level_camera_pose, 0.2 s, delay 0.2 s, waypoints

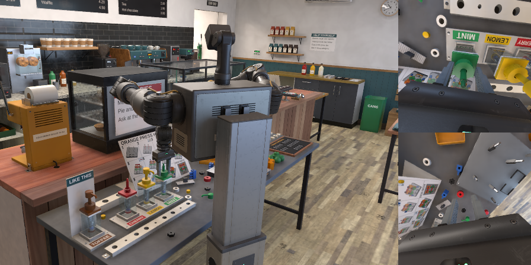R 123 584 1917, -1 100 0, 100 1 6, 32. L -159 695 1576, 0 100 0, -70 0 -71, 49. Base. Camera 856, 1 29 96, 100 -3 0
R531646729499600500600501506032 L460674644500600500430500429049 B500500500

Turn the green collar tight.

R530646729499600500600501506032 L460673644500600500518500402049
